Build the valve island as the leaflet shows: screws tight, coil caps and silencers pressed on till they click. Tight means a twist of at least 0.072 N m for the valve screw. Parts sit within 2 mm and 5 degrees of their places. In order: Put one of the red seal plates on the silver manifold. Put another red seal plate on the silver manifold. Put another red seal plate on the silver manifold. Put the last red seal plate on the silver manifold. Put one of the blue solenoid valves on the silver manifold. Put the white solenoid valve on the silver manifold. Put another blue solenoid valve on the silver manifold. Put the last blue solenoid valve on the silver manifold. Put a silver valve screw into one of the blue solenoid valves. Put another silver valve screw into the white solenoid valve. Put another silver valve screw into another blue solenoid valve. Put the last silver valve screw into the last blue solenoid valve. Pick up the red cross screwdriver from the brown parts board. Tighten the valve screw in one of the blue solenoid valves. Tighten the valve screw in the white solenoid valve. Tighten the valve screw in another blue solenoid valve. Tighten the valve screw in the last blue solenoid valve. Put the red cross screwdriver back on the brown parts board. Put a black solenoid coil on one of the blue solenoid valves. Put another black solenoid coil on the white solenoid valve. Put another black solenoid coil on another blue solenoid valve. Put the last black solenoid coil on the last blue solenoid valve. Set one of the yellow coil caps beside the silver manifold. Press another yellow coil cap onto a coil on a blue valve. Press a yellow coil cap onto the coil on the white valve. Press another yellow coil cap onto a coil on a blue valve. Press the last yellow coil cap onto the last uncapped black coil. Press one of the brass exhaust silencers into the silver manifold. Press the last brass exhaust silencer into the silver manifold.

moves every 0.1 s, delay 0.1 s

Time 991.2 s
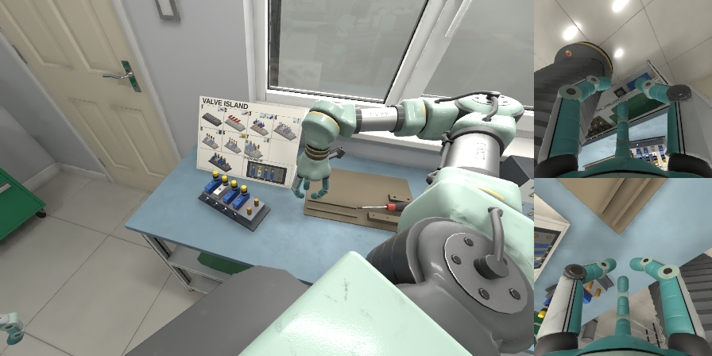C546 R530621351500600500499500400024t500480647i518510647m483510646e598553336 L386611257500600499407500536042t500528646i525486647m475485647e363557191 E462546

hold
hold
hold
hold
hold
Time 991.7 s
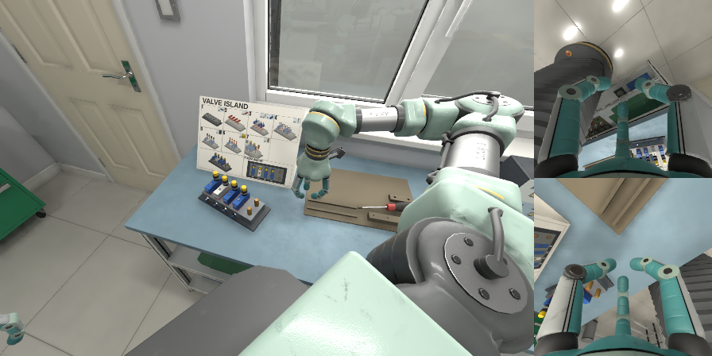C546 R530621351500600500499500400024t500480647i518510647m483510646e599553336 L386611257500600499407500536042t500528646i525486647m475485647e364557191 E462546

hold
hold
hold
hold
hold
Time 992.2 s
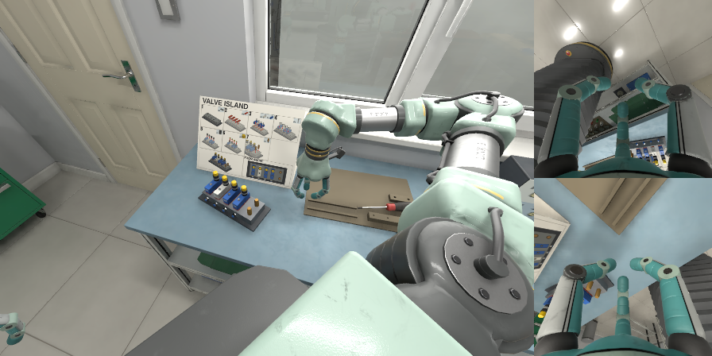C546 R530621351500600500499500400024t500480647i518510647m483510646e599553336 L386611257500600499407500536042t500528646i525486647m475485647e364557191 E462546

hold
hold
hold
hold
hold
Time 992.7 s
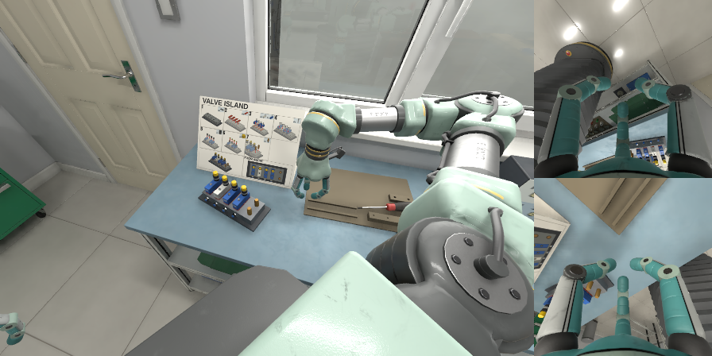C546 R530621351500600500499500400024t500480647i518510647m483510646e599553336 L386611257500600499407500536042t500528646i525486647m475485647e364557191 E462546

done
